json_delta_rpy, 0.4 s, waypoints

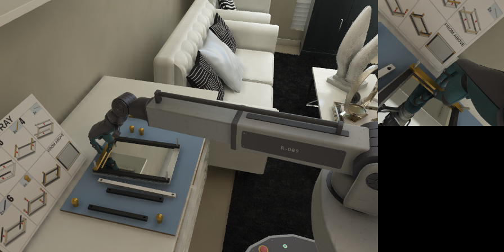R 855 -18 50, -4 -6 -100, 98 19 -5, 14, tips 15 33 122, 23 62 122, 6 61 123, -8 29 64, -17 31 56. Base. Camera 326 692 839, 22 -75 -63, -96 -29 2

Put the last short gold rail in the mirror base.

{"arm": {"position": {"x": 0.1, "y": 0.2, "z": 24.3}, "grip": 0.25, "thumb": {"thumb_x": 0.0, "thumb_y": -4.5, "thumb_z": 0.0}, "index": {"index_x": 0.0, "index_y": 4.6, "index_z": 0.0}, "middle": {"middle_x": 0.0, "middle_y": 5.7, "middle_z": 0.0}, "ring": {"ring_x": -0.3, "ring_y": 0.2, "ring_z": 8.5}, "little": {"little_x": -0.1, "little_y": 1.1, "little_z": 8.2}}, "base": {"forward": 0.1, "left": 0.0, "turn_left": 0.0}}
